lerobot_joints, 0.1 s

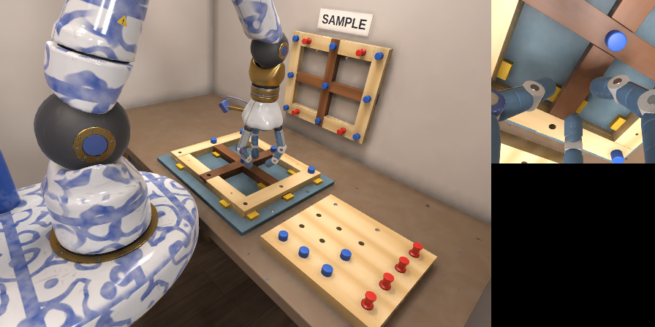R joints 5 17 9 126 -4 38 7, 417 23 924, 0 1 -100, 100 0 0, 36, tips 0 -26 147, 22 13 147, -23 13 147. Torso joints 537. Base. Camera -27 -411 1276, 59 63 -51, 75 -65 6
{"j1.pos": 4.9, "j2.pos": 17.0, "j3.pos": 9.4, "j4.pos": 125.6, "j5.pos": -3.8, "j6.pos": 37.8, "j7.pos": 7.3, "grip.pos": 25, "thumb_x.pos": 0.0, "thumb_y.pos": -26.0, "thumb_z.pos": 146.7, "index_x.pos": 22.3, "index_y.pos": 13.1, "index_z.pos": 146.6, "middle_x.pos": -22.8, "middle_y.pos": 13.4, "middle_z.pos": 146.6, "t1.pos": 537.4, "forward.pos": 0.0, "left.pos": 0.0, "turn_left.pos": 0.0}

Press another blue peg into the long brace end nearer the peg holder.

{"j1.pos": 11.8, "j2.pos": 16.0, "j3.pos": 7.5, "j4.pos": 127.0, "j5.pos": -3.2, "j6.pos": 37.4, "j7.pos": -1.8, "grip.pos": 26, "thumb_x.pos": 0.0, "thumb_y.pos": -26.2, "thumb_z.pos": 146.3, "index_x.pos": 22.6, "index_y.pos": 13.2, "index_z.pos": 146.7, "middle_x.pos": -23.0, "middle_y.pos": 13.5, "middle_z.pos": 146.6, "t1.pos": 537.4, "forward.pos": 0.0, "left.pos": 0.1, "turn_left.pos": 0.0}
